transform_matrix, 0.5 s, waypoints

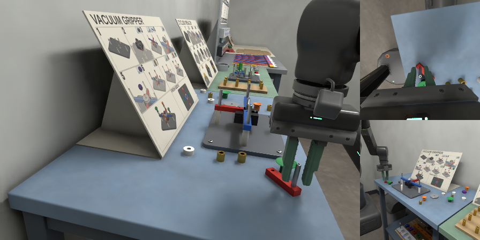R 345 305 35, 0 0 -100, 100 4 0, 20. Camera 426 703 257, 27 -89 -36, -95 -31 5
matrix: -0.036 0.999 0.002 0.345 0.999 0.036 0.001 0.305 0.001 0.002 -1.000 0.035; gripper: 0.020

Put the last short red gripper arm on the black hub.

matrix: -0.036 0.999 0.002 0.345 0.999 0.036 0.001 0.305 0.001 0.002 -1.000 0.040; gripper: 0.000
